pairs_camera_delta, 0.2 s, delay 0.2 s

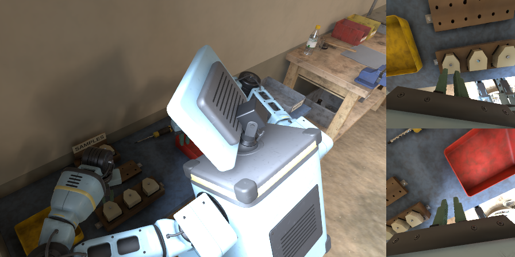R -36 55 1152, -8 73 68, 91 -22 34, 15. L -299 244 955, -7 73 68, 94 -18 30, 15. Base. Camera 973, 7 -73 -68

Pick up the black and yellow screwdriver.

R: position x=+1 y=-7 z=-6 rotation rx=+0.0 ry=+0.1 rz=+0.0 | L: position x=+2 y=-22 z=-20 rotation rx=+1.1 ry=-9.5 rz=-8.7
